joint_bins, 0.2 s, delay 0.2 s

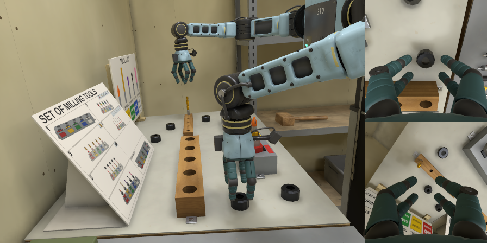R joints 88 57 -83 74 88 -95 -119, 540 -391 205, -1 1 -100, -72 69 1, 32, tips 18 -24 131, 19 24 131, -19 24 131, -19 -24 131. L joints 80 72 -102 115 77 -71 -43, 401 301 54, 0 0 -100, -1 100 0, 50, tips 19 33 131, 19 -33 131, -19 -33 131, -19 33 131. Torso joints 716. Base. Camera 474 827 376, 7 -95 -29, -100 -5 -9

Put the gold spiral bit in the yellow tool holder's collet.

110 120 127 115 125 147 123 73 128 128 128 128 128 128 128 128 128 128 128 128 128 128 128 128 128 128 128 115 128 128 128 128 128 128 128 128 128 128 128 128 128 128 128 128
